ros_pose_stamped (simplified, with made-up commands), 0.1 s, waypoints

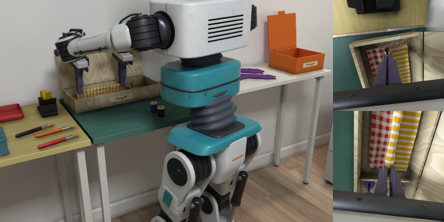R 603 -36 74, 17 -3 -98, 97 -17 18, 6. L 640 172 75, 18 -4 -98, 97 -17 18, 2. Base. Camera -813 889 580, 71 -60 -36, -65 -76 -2
right_pose: {position: {x: 0.6031, y: -0.0356, z: 0.0738}, orientation: {x: 0.761, y: 0.642, z: 0.058, w: 0.067}}
right_gripper: {position: 0.0064}
left_pose: {position: {x: 0.6395, y: 0.1721, z: 0.0747}, orientation: {x: 0.761, y: 0.642, z: 0.057, w: 0.071}}
left_gripper: {position: 0.0023}
base: {forward: 0.0000, left: 0.0000, turn_left: 0.000}

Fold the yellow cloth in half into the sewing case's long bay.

right_pose: {position: {x: 0.5678, y: -0.0306, z: 0.0415}, orientation: {x: 0.764, y: 0.645, z: 0.020, w: 0.022}}
right_gripper: {position: 0.0053}
left_pose: {position: {x: 0.6020, y: 0.1782, z: 0.0408}, orientation: {x: 0.765, y: 0.644, z: 0.018, w: 0.022}}
left_gripper: {position: 0.0000}
